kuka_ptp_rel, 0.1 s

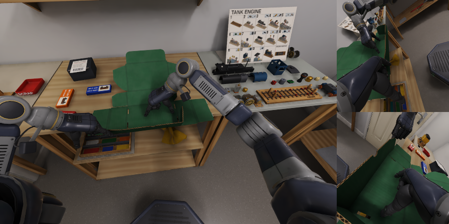R joints 6 67 -58 62 85 -83 -55, 500 72 832, 0 0 -100, -21 98 0, 74, tips 16 -15 122, 15 106 124, 6 43 75, -10 40 66, -21 39 60. L joints 91 54 -66 115 91 -98 -44, 338 290 856, -1 0 -100, -46 89 1, 72, tips 15 13 123, 15 -106 124, 7 -44 74, -10 -40 66, -21 -39 59. Torso joints 456. Base. Camera 107 6 1313, 64 4 -77, 6 -100 0

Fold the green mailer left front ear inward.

R: PTP_REL {A1 -0.23, A2 0.14, A3 0.06, A4 -0.66, A5 0.09, A6 0.05, A7 -0.39}
R: GRIP(60.0)
L: PTP_REL {A1 -2.90, A2 1.01, A3 0.58, A4 -2.20, A5 -0.37, A6 0.94, A7 0.42}
SET_base({forward -0.3, left -0.1, turn_left -0.02})
